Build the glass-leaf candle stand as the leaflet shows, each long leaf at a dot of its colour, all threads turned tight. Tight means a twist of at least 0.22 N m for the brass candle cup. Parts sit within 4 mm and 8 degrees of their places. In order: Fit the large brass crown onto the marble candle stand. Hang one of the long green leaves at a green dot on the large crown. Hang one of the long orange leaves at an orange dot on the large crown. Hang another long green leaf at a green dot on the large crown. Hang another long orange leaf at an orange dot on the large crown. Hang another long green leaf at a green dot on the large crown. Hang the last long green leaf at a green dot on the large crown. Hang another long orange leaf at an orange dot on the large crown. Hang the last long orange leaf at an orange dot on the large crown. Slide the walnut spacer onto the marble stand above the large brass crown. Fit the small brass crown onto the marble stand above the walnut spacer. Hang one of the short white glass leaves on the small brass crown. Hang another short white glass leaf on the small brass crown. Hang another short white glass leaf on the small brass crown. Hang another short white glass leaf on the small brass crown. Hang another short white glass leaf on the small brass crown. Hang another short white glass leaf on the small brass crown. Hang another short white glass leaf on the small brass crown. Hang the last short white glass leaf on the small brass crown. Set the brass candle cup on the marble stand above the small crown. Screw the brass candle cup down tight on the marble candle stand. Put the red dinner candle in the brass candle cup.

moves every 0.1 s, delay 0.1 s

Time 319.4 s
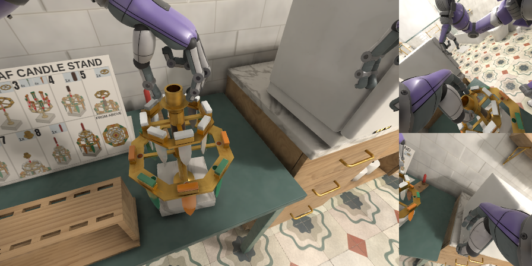C545 R569531310500600500489500599041t515519624i523575625m507575626r490540566e615537258 L492535315499600499404498471040t515481624i524426625m507426625r490459565e402509288

L500499500501453499500e498480491
L500499500501453499500
L500499499500452500500
L501500500500452500500
L501500500500452500500e534480517
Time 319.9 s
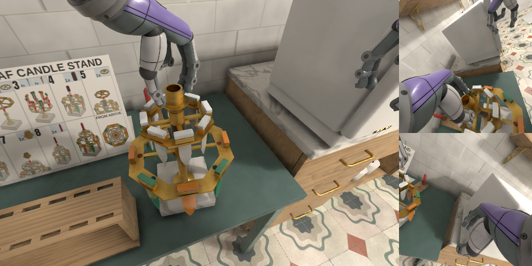C545 R569531310500600500489500599041t515519624i523575625m507575626r490540566e615537258 L491535315500600499455499411040t515481624i524426625m506426625r490459565e407498288

L501500500500452501500
L501500500500454501500e541474512
L500500500500462501500
L500500499500473501500
L500501499500486501500
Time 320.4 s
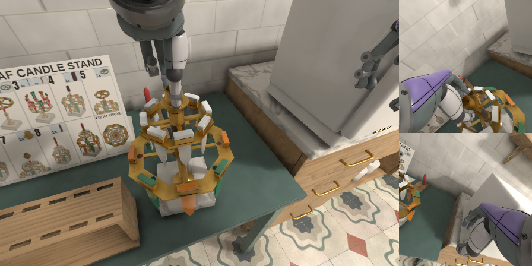C545 R569531310500600500489500599041t515519624i523575625m507575626r490540566e615537258 L492535315501600500536499407040t515481624i524426625m507426625r490459565e425488294

hold
L500500500
hold
Lt500497500i500502500m500503500
Lt500495500i500504500m500505500
L500500500500501500500t500495500i500504500m500505500
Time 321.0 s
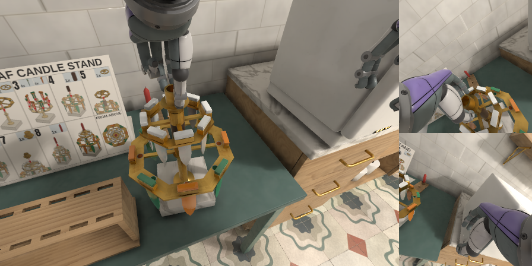C545 R569531310500600500489500599041t515519624i523575625m507575626r490540566e615537258 L492535315500600500540500408037t515479624i524427625m506428625r490459565e427487294

Lt500496500i500504500m500505500
Lt500496500i500504500m500504500
Li500504500
Lt500496499i500501500m500503499
Lt500490498i500503499m500505498r500500498
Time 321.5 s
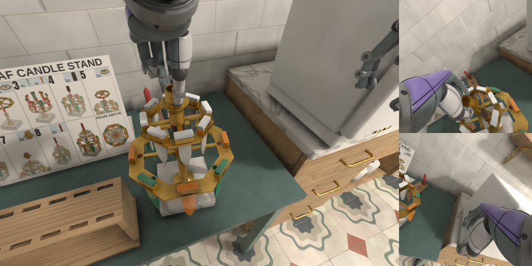C545 R569531310500600500489500599041t515519624i523575625m507575626r490540566e615537258 L492535315500600500539500408025t515474624i524433625m506434626r490459565e426488294

L500501500500502500500t501486496i499505498m499508497r500500497
L500500500500510500500t501486496
L500500501500520500500t501485496i499506499m500509497r500500497e482506495
L499500501500533500500r500500497
L500500500500543499500t500484495i500507499
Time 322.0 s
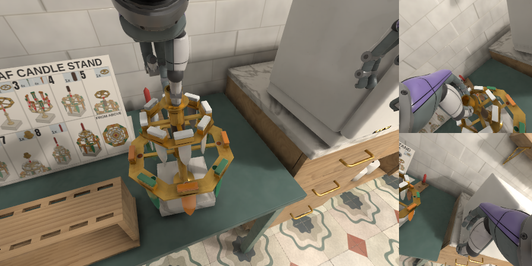C545 R569531310500600500489500599041t515519624i523575625m507575626r490540566e615537258 L492535315499600500511500401022t516472624i523434625m506435625r490459561e419491292

L500500500499548499500t500483495r500500497e460527487
L500500500499549500500t500484495
L500500500500548500500t500485496i499506498r500499497
L500501500500547499500t500487497i499505499m499507498e479522490
L500501500500548499500t500489497i499504499m500506498
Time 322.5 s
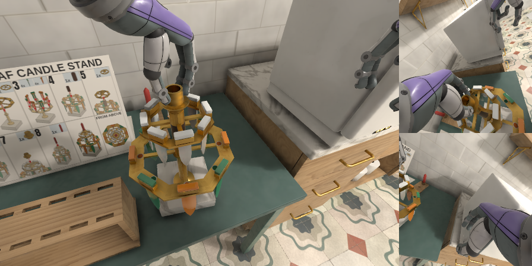C545 R569531310500600500489500599041t515519624i523575625m507575626r490540566e615537258 L492535315500600499423499436022t516472624i524434625m506435625r490458557e402505286

L500500500500548500500i499503499m500506498r499499499
L500501500500548500500t499491498m500505498
L500501500500548500500t499492498r500499499
L500500499500548500500
L500500499500548500500t500490497m500506498e525507520
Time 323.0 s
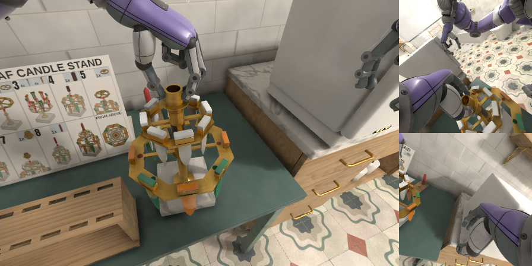C545 R569531310500600500489500599041t515519624i523575625m507575626r490540566e615537258 L492535315500600500401500511023t515472624i523434625m506435625r490457556e406513292

L500501500500549500500t500488497i500505499m500507498
L500500500500547500500t500487497
L500500499500538500500t500486496i499506499m500508497
L500500499500527501500t500489497i499504499m500506498e522497511
L500500499500515501500t500496499i500501499m500502499
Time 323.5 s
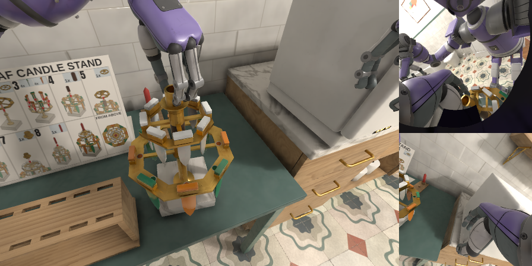C545 R569531310500600500489500599041t515519624i523575625m507575626r490540566e615537258 L492535315501600499435501576023t515472624i523435625m506435625r490457555e422515302

L500500499500506501500t499500500i500499500m500499500
Lt500501500i500498500m500498500
L500500500501498501500t500501500i500497500m500497500
L500500500501490501500t500502500i500497500m500497500
L500500500501479500500t500505500i500494500m500493500r500501502
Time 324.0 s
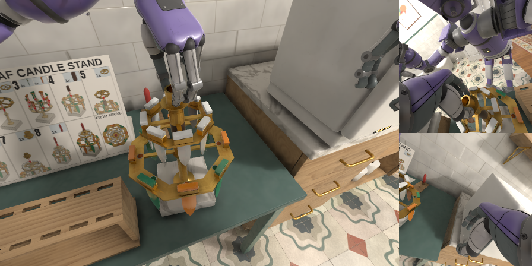C545 R569531310500600500489500599041t515519624i523575625m507575626r490540566e615537258 L492535315500600499435500576029t515475624i523431625m506432625r490457555e422515302

L499500500500466500500t500511500i500489501m500489500r500501505
L499500500500456500500t500513500i500486501m500487500r500502507e466496480
L499500500500452500500i500491500r500502506
L500500500500452500500m501495500r500501505
L500500500501451500500e476487478
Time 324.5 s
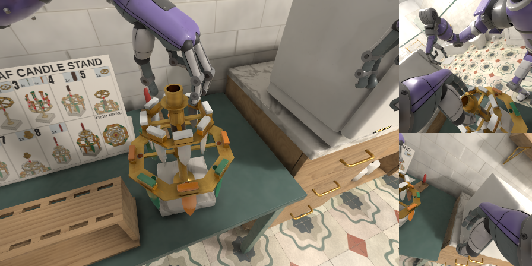C545 R569531310500600500489500599041t515519624i523575625m507575626r490540566e615537258 L492535315499600499400499498057t515489624i523417625m506417625r490460564e406513292

L500500500501451499500r500500502
L500500500501452499500
L500500500500452500500
L500499500500452500500e507478499
L501499500501452500500
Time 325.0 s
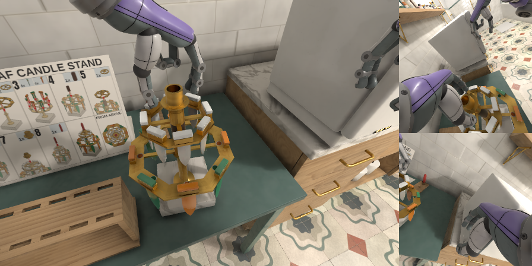C545 R569531310500600500489500599041t515519624i523575625m507575626r490540566e615537258 L491535315500600499440499420058t515490624i523417625m507417625r490460566e402504286

L501500500501452500500
L501500500500451500500e533471512
L500499500500451500500
L500499500500454501500
L500500500500462501500e536480508
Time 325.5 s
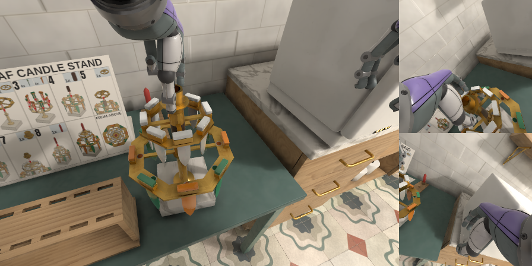C545 R569531310500600500489500599041t515519624i523575625m507575626r490540566e615537258 L492535315501600499517499401058t515490624i523417625m507417625r490460566e420490292

L500500500500472501500
L500500499500485501500
hold
hold
hold
L500502500500499500500
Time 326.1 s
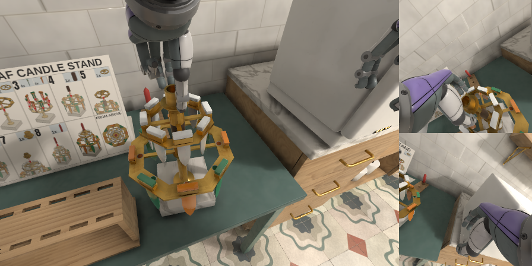C545 R569531310500600500489500599041t515519624i523575625m507575626r490540566e615537258 L492535315500600500542500409058t515490624i523417625m507417625r490460566e427486293

L500504500500497500500
L500507500500496500500
L500508500500495500500
L500507500500495501500
L500505500
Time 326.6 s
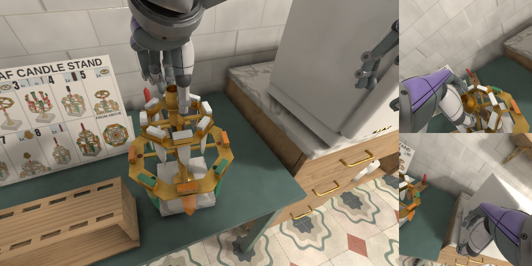C545 R569531310500600500489500599041t515519624i523575625m507575626r490540566e615537258 L491538315500600500548500412058t515490624i523417625m507417625r490460566e429487295

L500503500500499500500
L500501500
hold
Lt500497500i500503500m500503500
Lt500491500i500509500m500509500
Lt500488500i500512500m500512500
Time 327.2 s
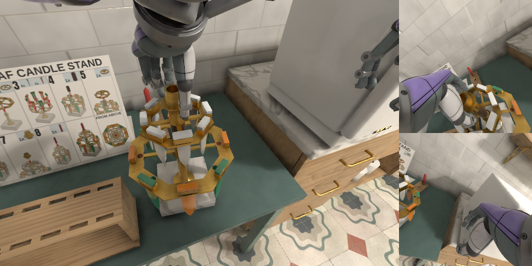C545 R569531310500600500489500599041t515519624i523575625m507575626r490540566e615537258 L492539315500600500550500413051t515486624i523421625m507420626r490460566e429487295

Lt500493500i500507500m500507500
Lt500490498m499503498r500500499
Lt502475494i499510498m499510496r500500497
Lt504461486i498518495m499517493
Li498519495r500500497
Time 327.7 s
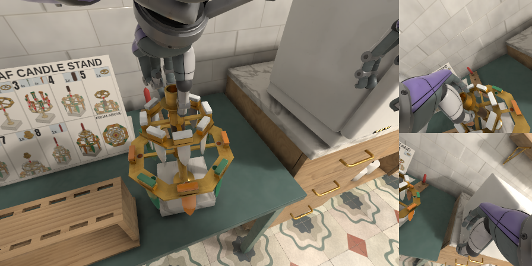C545 R569531310500600500489500599041t515519624i523575625m507575626r490540566e615537258 L492539315500600500549500413040t515481624i524425625m506425625r490460563e429487295

Lt504460485i498522494m500521493r500500497
L500499501500506500500
L500499501500513500500r500500497
L500499500500520500500
L500500500500526500500m499520493r500499497
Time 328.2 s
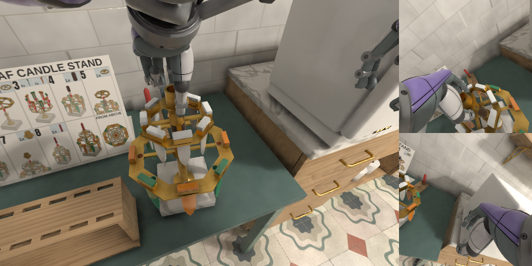C545 R569531310500600500489500599041t515519624i523575625m507575626r490540566e615537258 L492539315499600499528500404040t515480624i525426625m506426625r490460559e425489294

L500500501500528499500e473511492
L500499501500528499500
L500499500500529500500t503461486m500519494r500499499
L501499500500529500500
L501499500500529499500e476515490
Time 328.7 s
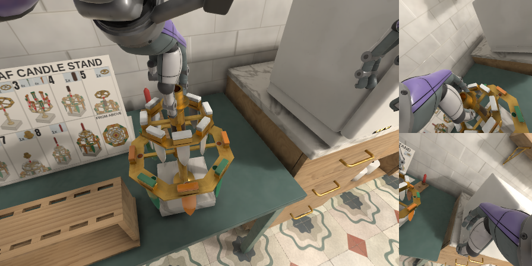C545 R569531310500600500489500599041t515519624i523575625m507575626r490540566e615537258 L492539315499600499480499402039t518480624i524426625m505427625r490458556e411497290

L501499500501529499500t500462486i497520495m501517494r500499499
L501500500501530500500
L501500499500529500500t498463487
L501499499500523499500
L501499499500517499500
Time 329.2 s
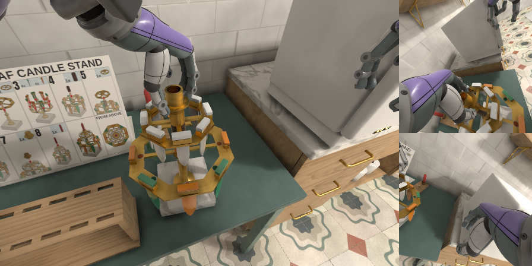C545 R569531310500600500489500599041t515519624i523575625m507575626r490540566e616537258 L491539315500600500434500425039t521480624i523425625m505427625r490457556e402505286

L501499499500510500500t495463487
L501500499500504500500
Lt493463486
Lt492463486
L501499499500502500500
L501499499500508500500t491462486
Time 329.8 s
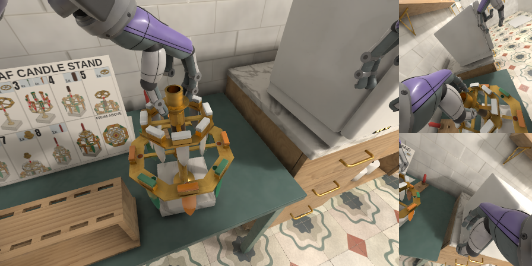C545 R569531310500600500489500599041t515519624i523575625m507575626r490540566e615537258 L491539315500600500430500429039t521480624i523425625m505428625r490457556e401506286

L501499499500514500500e498502498
L501499499500516500500
L501499499500515499500t490462486i499522494m502517494
L501499499500510499500
hold
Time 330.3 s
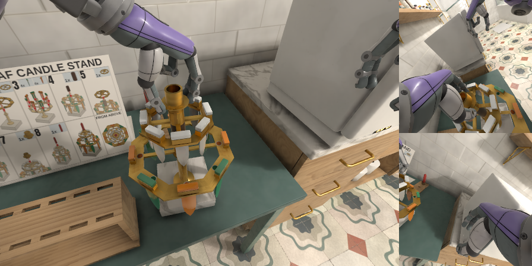C545 R569531310500600500489500599041t515519624i523575625m507575626r490540566e615537258 L492540315499600499416499445036t517479624i524428625m506429625r490457556e400508285

Lt496468489i498516496m500512496
Lt496473491i498513497m500509497
Lt497481495i499509498m500506498
Lt499493499i500503500m500502500
L500494501501501500500t501500500i501500500m500500499
Lt500500499i500499500m500500499
Lt499500499i499499499m500499499
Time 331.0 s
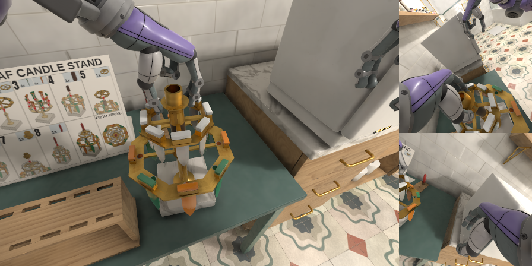C545 R569531310500600500489500599041t515519624i523575625m507575626r490540566e615537258 L491540315499600500415499447039t514481624i525426625m507428626r490457556e400508285

Lt499500499i499499499m500499499
Lt499504500i500496500m500496499r500501502
Lt501509500i500489500m500491499r500501505
Lm499490500r500501505
Lt502504500i499495500m499495500r500501506
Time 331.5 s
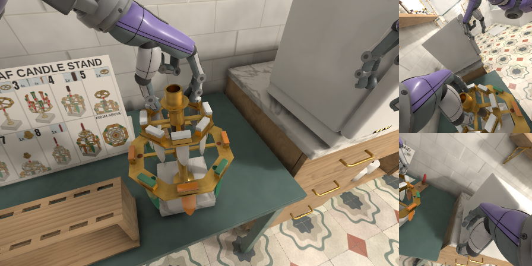C545 R569531310500600500489500599041t515519624i523575625m507575626r490540566e615537258 L492539315500600500415500447056t513489624i524417625m507419625r490458559e400508285

Li499501500r500501505
Lr500501504
hold
Lt500499501r500500501
Lr500500501
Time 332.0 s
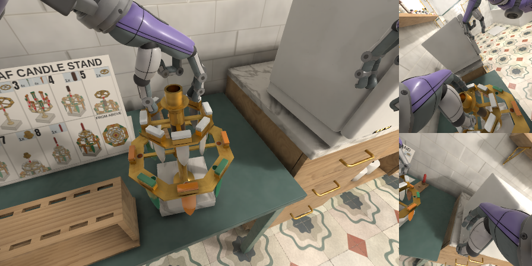C545 R569531310500600500489500599041t515519624i523575625m507575626r490540566e615537258 L492539315500600500415500447059t515490625i523416625m506416625r490460566e400508285

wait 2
L500496500
L500490500
L500482500500499500500
L499477502500498499500t500498500i500503501m500502501
L496477507500494499500t500492500i500506501m500508501
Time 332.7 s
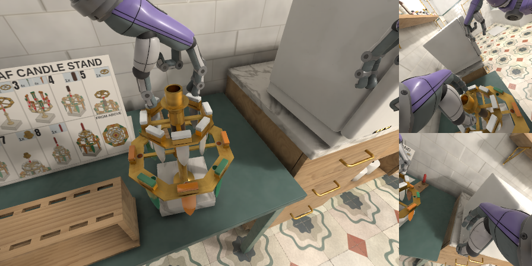C545 R569531310500600500489500599041t515519624i523575625m507575626r490540566e615537258 L491533315500600500416500446059t515490625i523416625m506416625r490460566e401505285

L493481511500490498500t500491500i500505500m500505500
L491488517501487497500t500496500i500505500m500506500e496494494
L489495522501484496500t500497500i500505500m500504500
L488499524501483496500t501492499i500505500m500506499r500500499
L487501525501482496500t500499500i500502500m500502500r500501500
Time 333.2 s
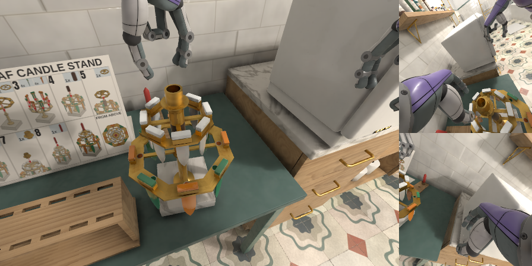C545 R569531310500600500489500599041t515519624i523575625m507575626r490540566e615537258 L487526324505600501430505429042t515481625i523425626m506425626r490460566e400503283

L487503525501482496500t500501500r500500501
L488506524501482496500m500499500r500500501
L489510522501482496500t500501500
L490513521501482496500
L490515521501482496500
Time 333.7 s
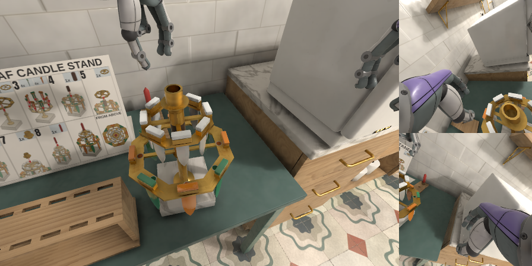C545 R569531310500600500489500599041t515519624i523575625m507575626r490540566e615537258 L480530337512599505459510409039t515480625i523426626m506426625r490460567e398506283

L490516521502482496500e499503500
L489517521502482496500
L489517520501482496500
L489517520501482496500
L490517520501482496500
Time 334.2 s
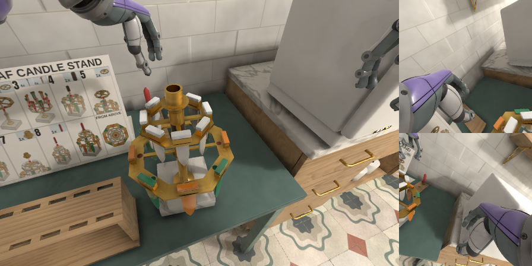C545 R569531310500600500489500599041t515519624i523575625m507575626r490540566e615537258 L474539350517598513496514401040t515480625i523426626m506426625r490460567e399509284

L491517520501482496500
L491517520501482496500
L490516520501482496500
L490517521501482496500
L490516520502482496500e510502509
